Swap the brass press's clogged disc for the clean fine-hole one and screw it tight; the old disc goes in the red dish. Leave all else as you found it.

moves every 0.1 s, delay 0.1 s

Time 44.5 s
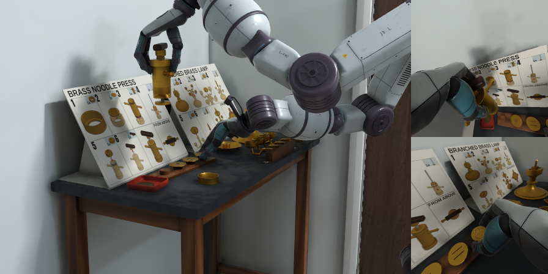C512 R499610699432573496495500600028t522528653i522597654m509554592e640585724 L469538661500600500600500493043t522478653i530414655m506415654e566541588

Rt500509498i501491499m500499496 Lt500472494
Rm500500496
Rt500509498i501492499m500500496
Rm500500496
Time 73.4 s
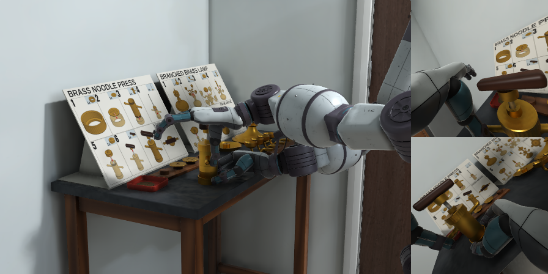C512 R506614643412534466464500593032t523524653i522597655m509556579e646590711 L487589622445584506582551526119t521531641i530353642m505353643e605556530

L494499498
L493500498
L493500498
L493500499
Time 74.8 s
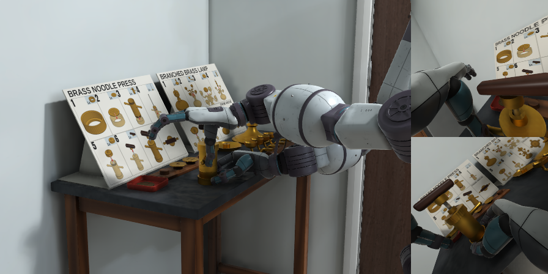C512 R505614643412534467465499594032t522524653i521597654m509556578e646590710 L484589621445584506582552526119t521531642i530353642m505353643e604555530

Rt500499500i500501500 L510482492
R501497500 L511472490
R504497502 L513463489e501483481
R511498504t501500500i501500500 L517461491e500481481
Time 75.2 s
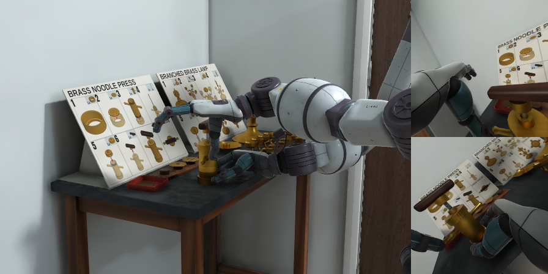C512 R506613643412534467464499593036t522521653i521599654m509556578e646590711 L488582618445583506581552526119t521531642i530353642m505353643e606553526

R522497507t500497500i500503500 L523461492e503483481
R532495508t500490500i500507500m500499506 L530465494e506486482
R539491505t499488500i500510500m500500507 L532468495t500500499e507488483
R542487501t499490500i500509500m500500507 L530472496e506489486
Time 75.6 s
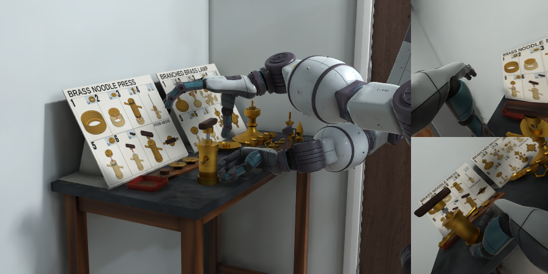C512 R516611646412534466464500593044t522515653i521604654m509555582e656592717 L499564614445583506581552526119t521531642i530353642m505353643e608545516

R540485497i500504500m500500507 L521480497
R534486496i500500501m500499506e522503506 L513489499
R523491496i500498500m500499505e514502504 L505496499
R513495498
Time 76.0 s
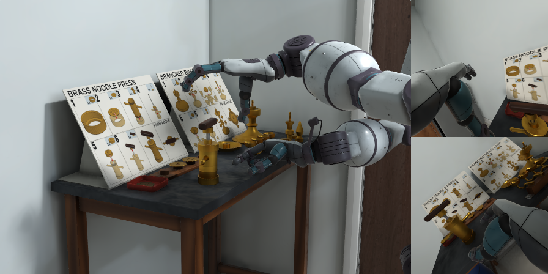C512 R531605645412534466464500593054t521508653i521610655m509555590e664593720 L507557613445583506581552526119t521529642i530353642m505353643e610543513

R506498499 L499500500
hold
hold
hold
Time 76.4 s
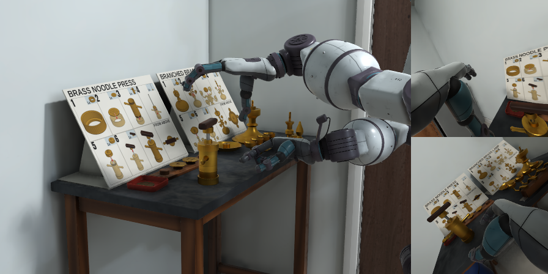C512 R535604644412534466464500593053t521508653i521608655m509554592e667593720 L507557613445584506582552526119t521529642i530353642m505353643e610542513

hold
hold
hold
hold
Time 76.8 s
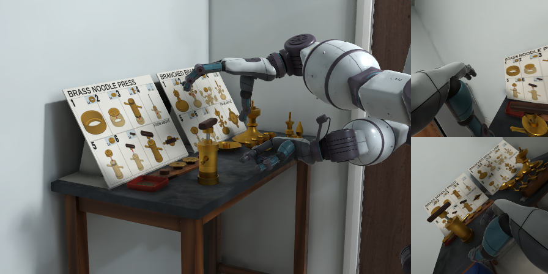C512 R535604644412534466464500593053t521508653i521608655m509554592e667593720 L507557613445584506582552526119t521529642i530353642m505353643e610542513

hold
hold
hold
hold
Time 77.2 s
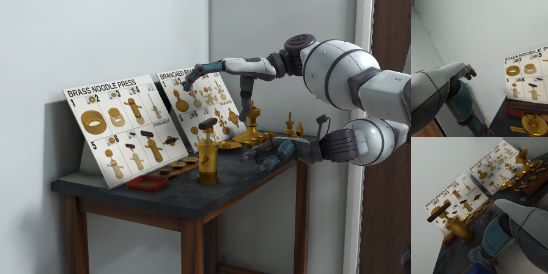C512 R535604644412534466464500593053t521508653i521608655m509554592e667593720 L507557613445584506582552526119t521529642i530353642m505353643e610542513

done
